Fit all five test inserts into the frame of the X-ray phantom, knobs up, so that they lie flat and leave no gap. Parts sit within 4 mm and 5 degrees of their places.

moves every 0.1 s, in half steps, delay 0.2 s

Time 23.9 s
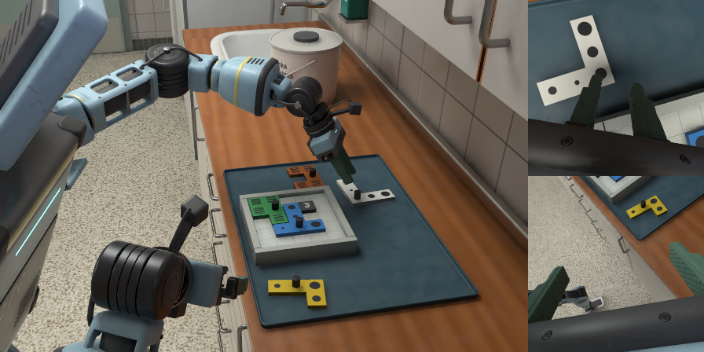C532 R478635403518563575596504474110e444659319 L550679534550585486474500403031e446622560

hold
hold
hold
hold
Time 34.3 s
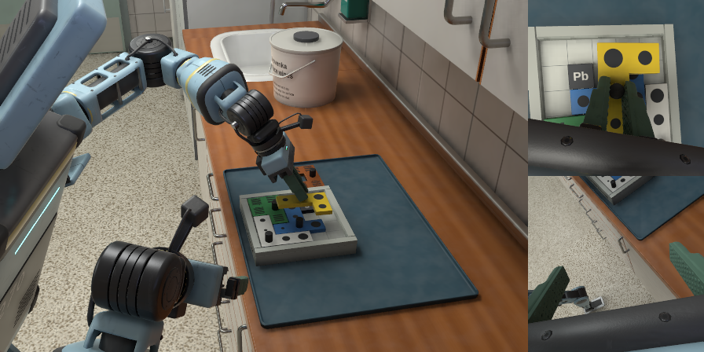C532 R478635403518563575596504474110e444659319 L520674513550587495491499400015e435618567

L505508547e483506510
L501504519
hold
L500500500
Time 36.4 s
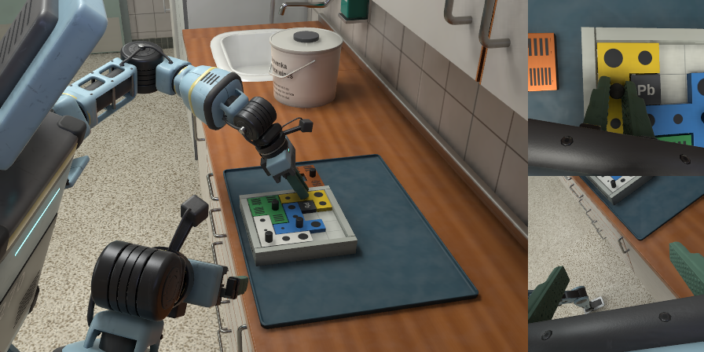C532 R478635403518563575596504474110e444659319 L522686529550587498495501400015e429624570

L500500500500500500500
hold
L500486500
L500464500500498500500
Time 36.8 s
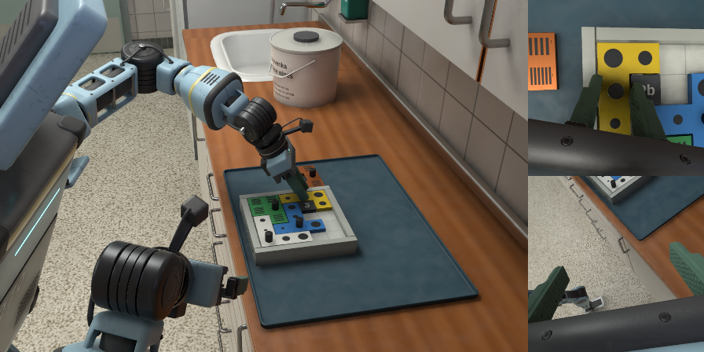C532 R478635403518563575596504474110e444659319 L522686529550587499495501400031e429624570

L504450516500496500500
L510448542500492498500
L515460570499488496500
L521482590499486496500
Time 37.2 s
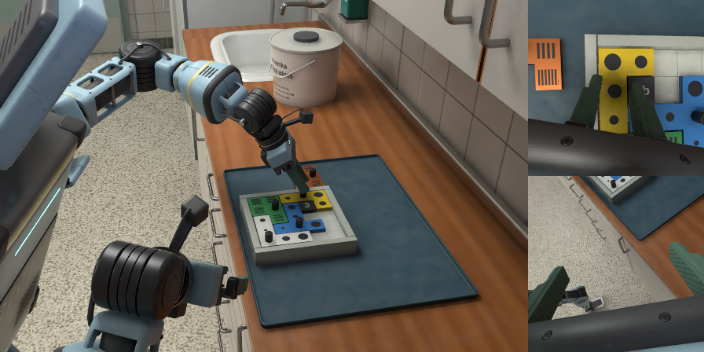C532 R478635403518563575596504474110e444659319 L522679531550587499496501400031e428623571

L524506595499486496500e488502507
L524526593499486496500
L521534582499488496500
L515538564500492498500
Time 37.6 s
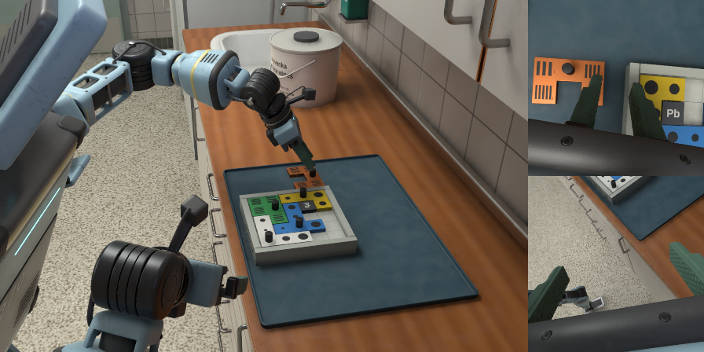C532 R478635403518563575596504474110e444659319 L526675548552585503506500400031e425623572

L510526542
L504512516
L501502502500498500500
hold
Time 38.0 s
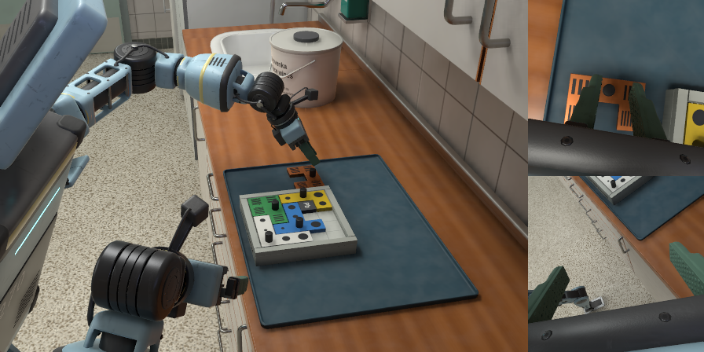C532 R478635403518563575596504474110e444659319 L530682562554584506512500401031e425625572

hold
L498514500
L498530500500500498500
L498538500
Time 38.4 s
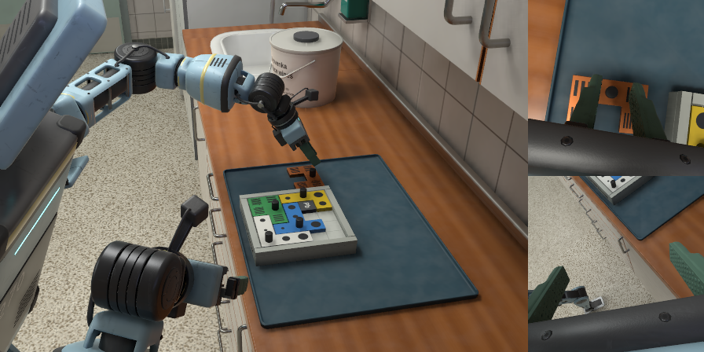C532 R478635403518563575596504474110e444659319 L530682562554584507513500401031e425625572

L500536500
L500530500
L500522500
L500512500
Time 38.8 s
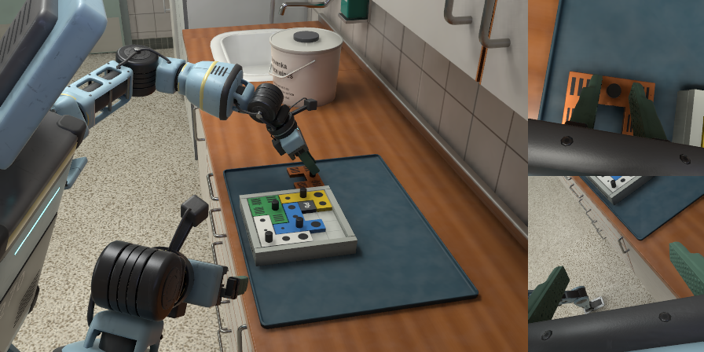C532 R478635403518563575596504474110e444659319 L530689562554584507513500401031e425627572

L500504500
hold
hold
L500500500500500500469
hold
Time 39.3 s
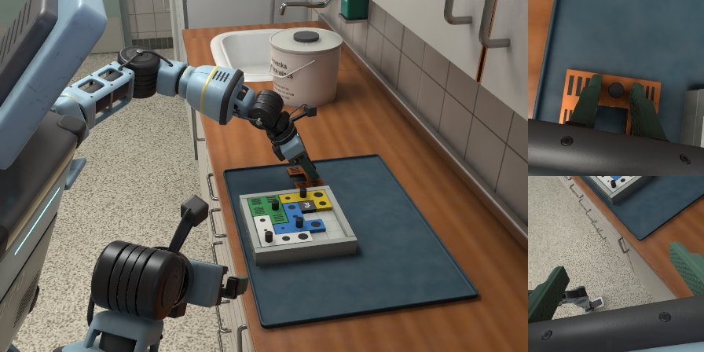C532 R478635403518563575596504474110e444659319 L530692562554584507513500401031e426627572

hold
hold
L500486498
L500460498
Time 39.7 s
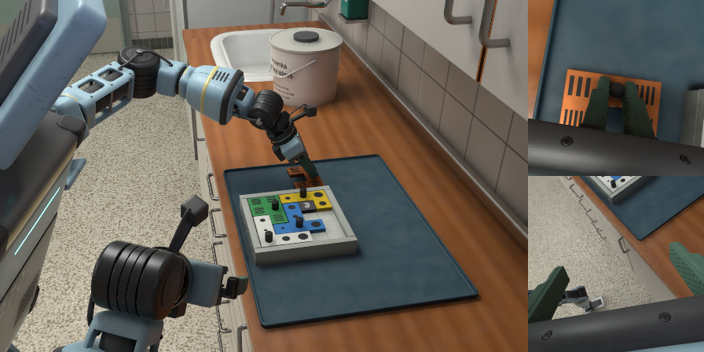C532 R478635403518563575596504474110e444659319 L530692562554584507513500401016e426627572

L502426490
L500404475e496474501
L503416449e509472496
L509452416500502500500e526476488
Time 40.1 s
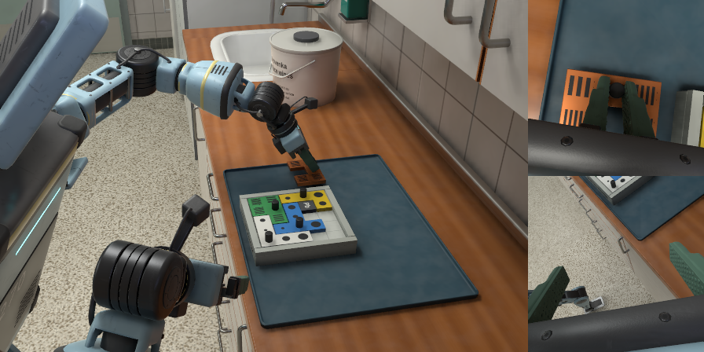C532 R478635404518563575596504474110e444659319 L530685562554584507513500401015e425626572

L510486395e540484481
L514490388e546480474
L510496387e548480473
L510496387500502498500e554480466
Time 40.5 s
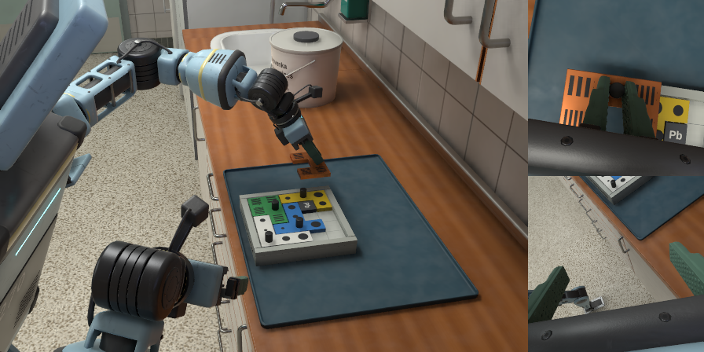C532 R478635403518563575596504474110e444659319 L531674546554584507512500401015e430621570

L509500389500502500500e557482461
L511502391498502500500e559484455
L508506403
L505508423500502500500
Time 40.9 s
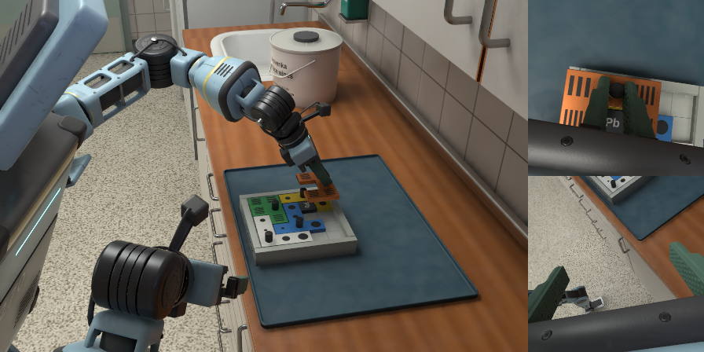C532 R478635403518563575596504474110e444659319 L534674522554584507512500401015e441617562

L502506451
L501500478
hold
hold
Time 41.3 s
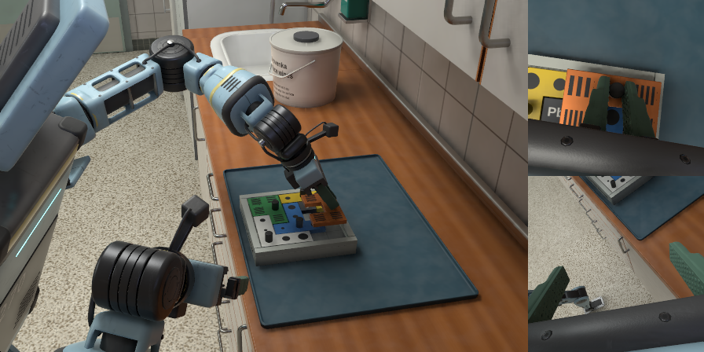C532 R478635403518563575596504474110e444659319 L535676505554584506511500401015e450616555

hold
hold
L500506502
L501516502502498499500
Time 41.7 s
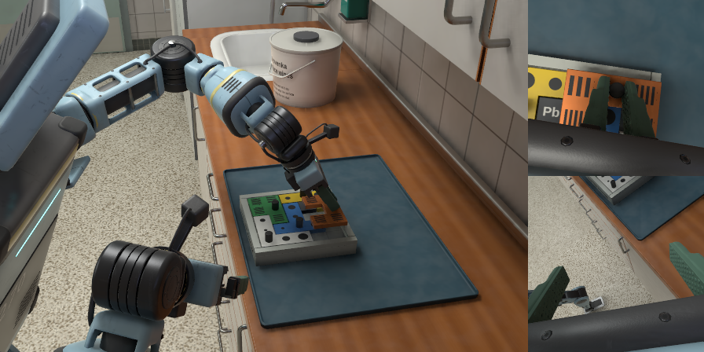C532 R478635403518563575596504474110e444659319 L535676504554584506510500401015e451616554

L501524502
L500522500502500500500
L500518500
L498514500
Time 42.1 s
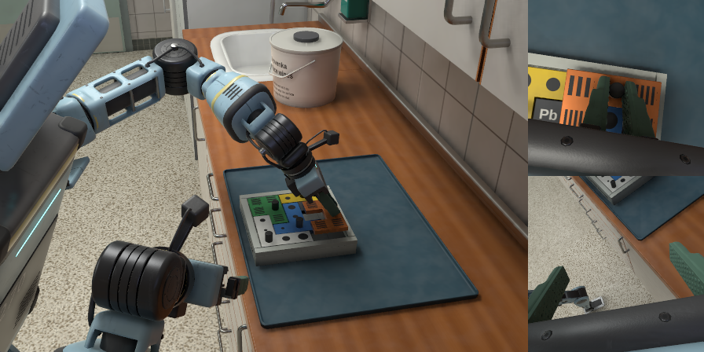C532 R478635403518563575596504474110e444659319 L536680505554584507511501401015e451617554

L498510500
L498508500
L498508500
L498508500
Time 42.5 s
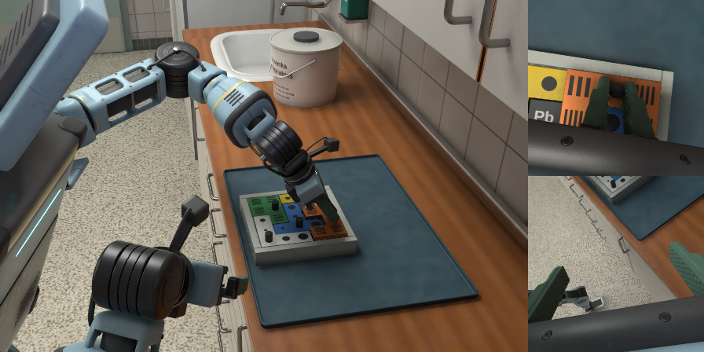C532 R478635403518563575596504474110e444659319 L536684505554584507511501401015e452619554

hold
hold
hold
hold
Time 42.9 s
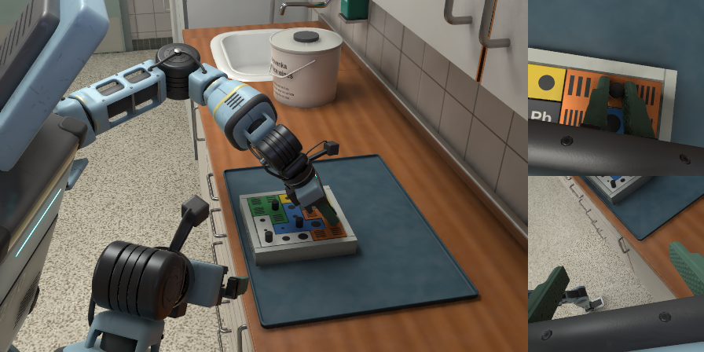C532 R478635403518563575596504474110e444659319 L536686505554584507511501401015e452620553

hold
L500500500500500498516
hold
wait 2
L500488500e498488500
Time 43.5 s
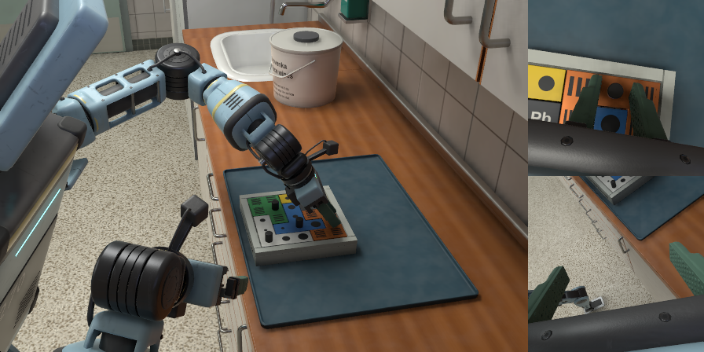C532 R478635403518563575596504474110e444659319 L536685505555583507511501401031e452620553

L500464500e496476499
L494438500500500502500
L483420502
L467408506
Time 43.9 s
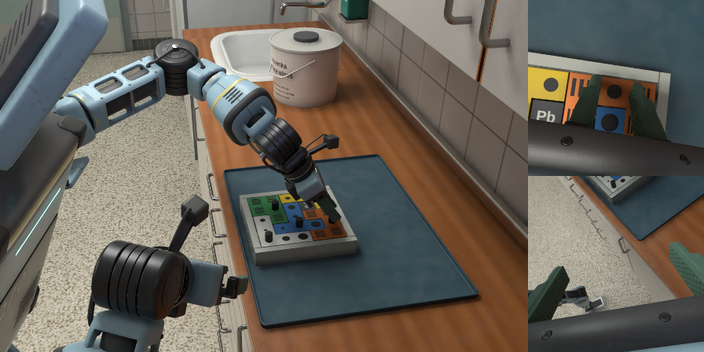C532 R478635403518563575596504474110e444659319 L536680505555583507511502401031e452617553

L451414508498500501500
L440420510
L435422511500498502500e457472524
L442432508500498502500
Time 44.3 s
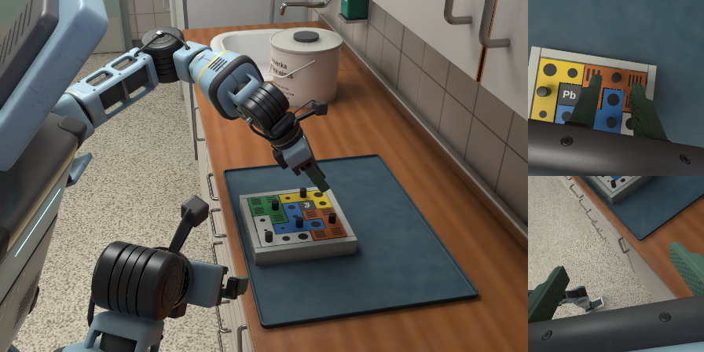C532 R478635403518563575596504474110e444659319 L528662506554584506511500401031e446612558

L455446505500500502500
L472468505
L489486503500500502500
hold
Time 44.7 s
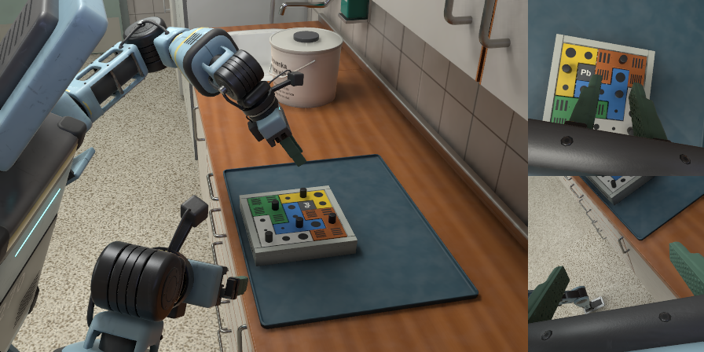C532 R478635403518563575596504474110e444659319 L516649508553584506512500401031e437608563

hold
hold
hold
hold
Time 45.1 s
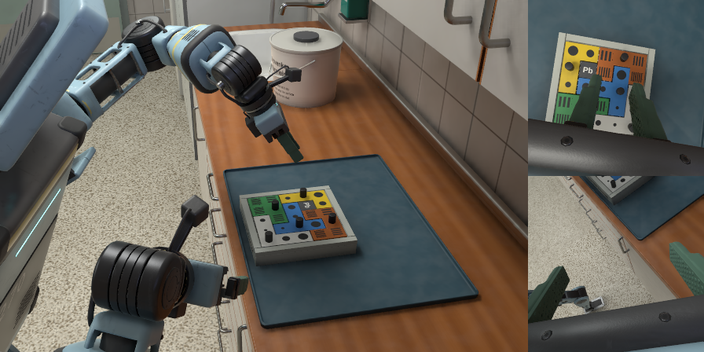C532 R478635403518563575596504474110e444659319 L516648508553585506512500401031e436607563

hold
hold
hold
hold
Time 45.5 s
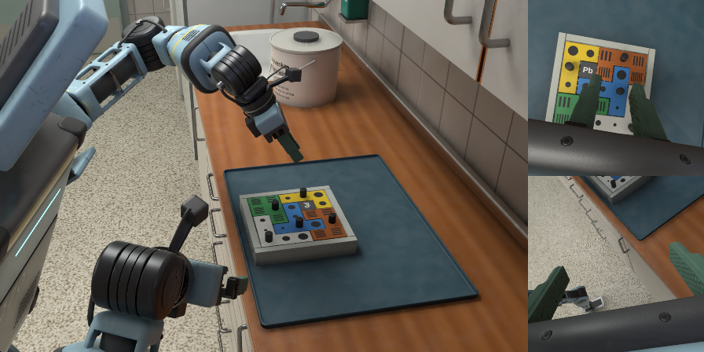C532 R478635403518563575596504474110e444659319 L516648508553585506512500401031e436607563

hold
hold
hold
hold
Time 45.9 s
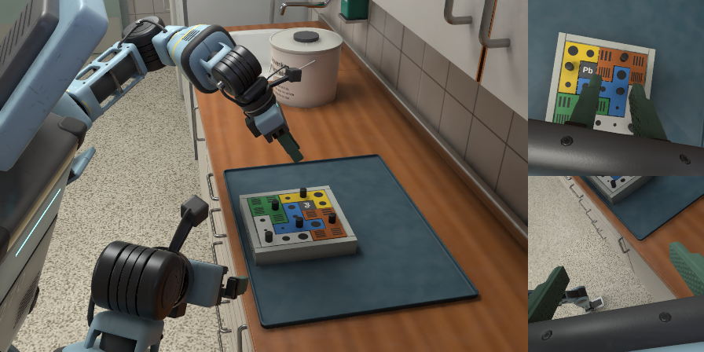C532 R478635403518563575596504474110e444659319 L516648508553585506512500401031e436607563

done
